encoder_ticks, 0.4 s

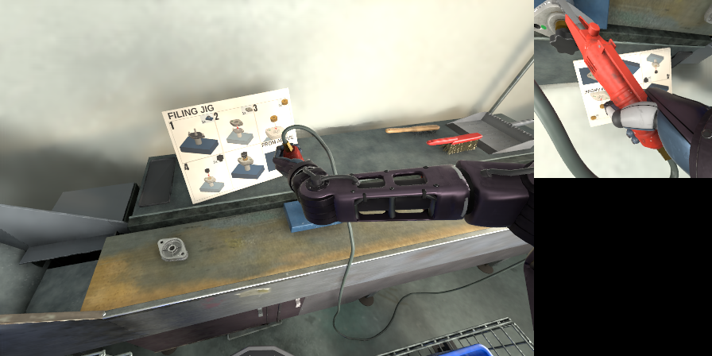R joints 98 15 -110 116 7 -63 -27, 538 112 261, 98 11 17, 3 74 -67, 0, tips 45 52 79, 22 44 97, 6 25 75, -6 23 78, -16 30 77. Torso joints 594. Base. Head 22 45. Camera 127 29 572, 66 26 -71, 37 -93 0
3168,2222,795,3372,2129,1335,1739,0,45,52,79,22,44,97,6,25,75,-6,23,78,-16,30,77,594,0,0,2048,2293,2561

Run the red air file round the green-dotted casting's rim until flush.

3157,2237,794,3377,2081,1356,1743,0,39,64,69,18,36,94,5,25,72,-6,22,74,-14,27,72,594,0,0,2048,2293,2561
